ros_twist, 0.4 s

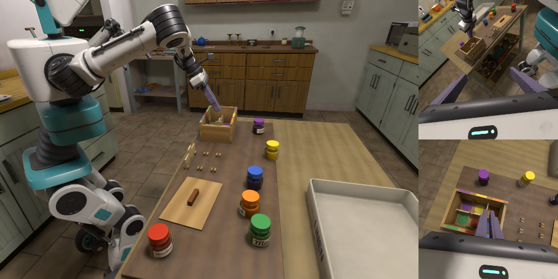R 545 -298 151, 36 -35 -86, -71 -71 0, 7. L 421 181 296, 9 -76 -65, -97 7 -22, 128. Base. Camera -61 -994 503, 55 69 -48, 77 -63 -2

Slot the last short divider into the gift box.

right_twist: {linear: {x: -0.096, y: -0.045, z: 0.041}, angular: {x: 0.00, y: 0.00, z: 0.69}}
right_gripper: {position: 0.025}
left_twist: {linear: {x: 0.000, y: 0.000, z: 0.000}, angular: {x: 0.00, y: 0.00, z: 0.00}}
left_gripper: {position: 0.128}
cmd_vel: {linear: {x: 0.000, y: 0.000}, angular: {z: 0.000}}
